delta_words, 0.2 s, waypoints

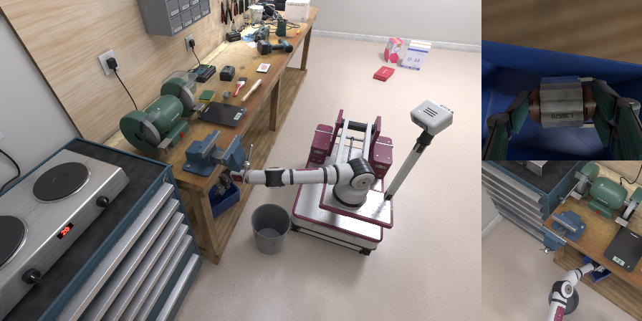R -186 1317 1029, -31 91 27, 66 0 75, 66. Camera 1428, -2 71 70, 100 3 0

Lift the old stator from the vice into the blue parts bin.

R down 28 tipnear 1 tipright 1 close 10
